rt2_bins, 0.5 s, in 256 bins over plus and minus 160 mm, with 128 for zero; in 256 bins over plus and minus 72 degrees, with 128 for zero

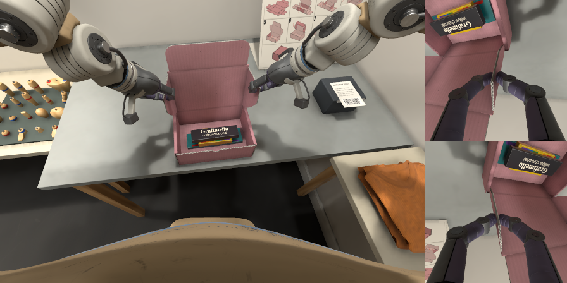R 466 -122 188, 38 36 -85, -37 90 22, 0, tips 0 -6 145, 0 8 146. L 437 125 188, 45 -27 -85, 15 96 -22, 0, tips 0 6 146, 0 -8 146. Base. Head 0 60. Camera 87 0 564, 50 0 -87, 0 -100 0

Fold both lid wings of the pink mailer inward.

0 128 155 128 135 135 96 255 128 128 128 128 128 128 135 102 129 119 133 160 254 128 128 128 128 128 128 128 128 128 128 128
